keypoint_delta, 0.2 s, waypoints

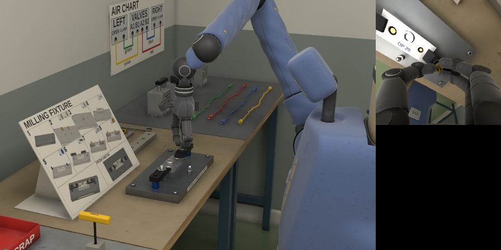R -5 690 1772, 0 100 0, -22 0 98, 5, tips 0 -17 159, 15 10 160, -15 11 160. Base. Camera 766, 1 33 94, 100 -2 0

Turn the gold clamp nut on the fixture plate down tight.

R500500499490500506509500495t500507497i500499499m500497498 B500500500
